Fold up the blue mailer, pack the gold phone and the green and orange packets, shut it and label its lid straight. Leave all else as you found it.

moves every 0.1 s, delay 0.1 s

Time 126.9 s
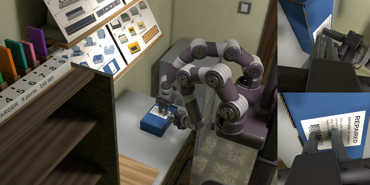C537 R536820619497600502413496549030e578706614 L544806592448547571472412538010e558714564

R503486501 L501499500500500500540
R505469503500500500540 L501499500500500500540
R510463511500500501540 L501499500500500500540
R519469520500500500538 L502499500500500500540
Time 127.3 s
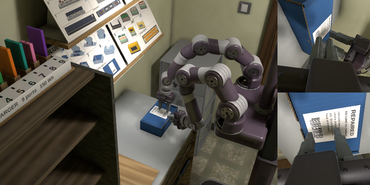C537 R537812620497600502413496549057e580701614 L543806592448547571472412538010e558713564

R523474526 L502499500500500500540
R525478528 L501499500500500500540
R526480529 L500499500499500500536
R524481527
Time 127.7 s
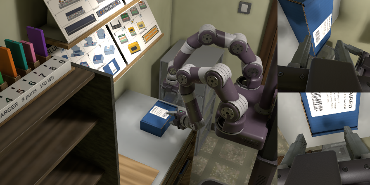C537 R547802632496600501413496549079e588689621 L544806592448547571472412538050e558713564

R516488516
R507495506
hold
hold
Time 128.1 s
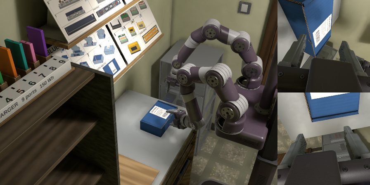C537 R552798638496600501413496549079e593684625 L544806593448547571472412538070e558713564

hold
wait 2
R501499499
L501500499
R500499499
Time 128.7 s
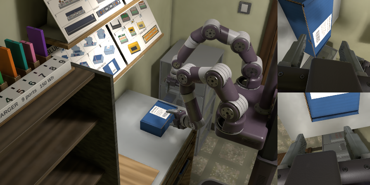C537 R552798638497600502413497549079e593684625 L544806593448547571472412538070e558713564

hold
hold
hold
hold
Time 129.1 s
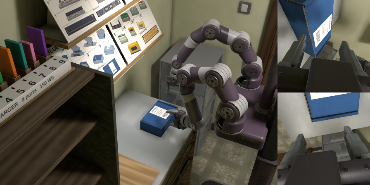C537 R551798637497600502413497549079e593684625 L544806592448547571472412538070e558713564

hold
hold
hold
hold
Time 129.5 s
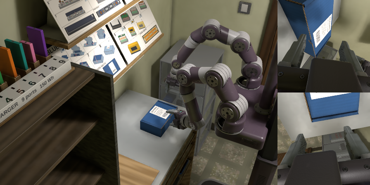C537 R551798637497600502413497549079e593684625 L544806592448547571472412538070e558713564

done
